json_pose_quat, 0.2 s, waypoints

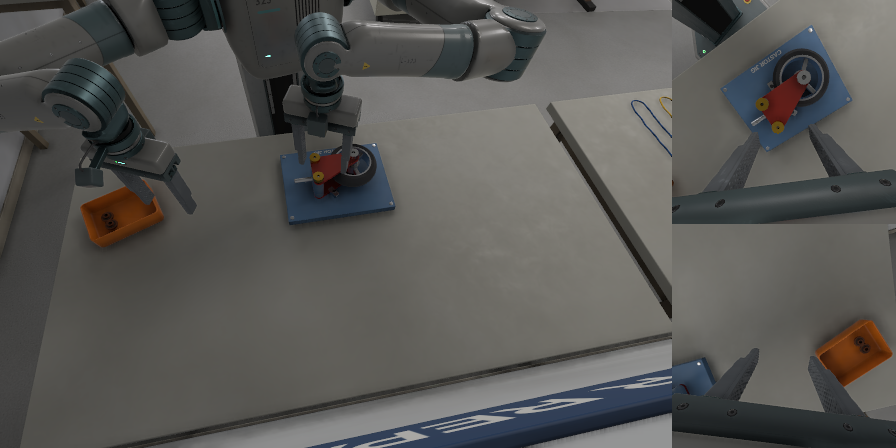R 451 -373 929, 0 0 -100, -59 -81 0, 80. L 472 -55 933, 0 0 -100, 60 80 0, 80. Base. Camera 896 -216 1508, -42 20 -88, 38 92 2
{"right": {"position": [0.451, -0.373, 0.929], "rotation": [0.002, -0.951, 0.310, -0.001], "gripper": 0.080}, "left": {"position": [0.472, -0.055, 0.933], "rotation": [0.001, 0.314, 0.950, 0.000], "gripper": 0.080}, "base": [0.000, 0.000, 0.000]}

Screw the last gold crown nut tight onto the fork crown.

{"right": {"position": [0.451, -0.373, 0.930]}, "left": {"position": [0.489, -0.027, 0.975]}}
